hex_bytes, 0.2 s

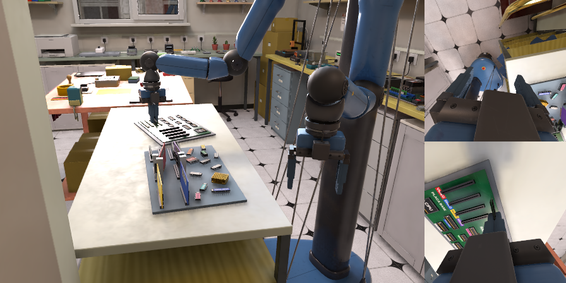R -231 401 1261, 0 100 -1, -91 0 -41, 5. L 228 363 660, -1 100 -1, -98 0 22, 94. Base. Camera 477, 0 37 93, 100 0 0

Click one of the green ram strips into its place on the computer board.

5A177680481A7F76D1FFF800800800800800800000800800800
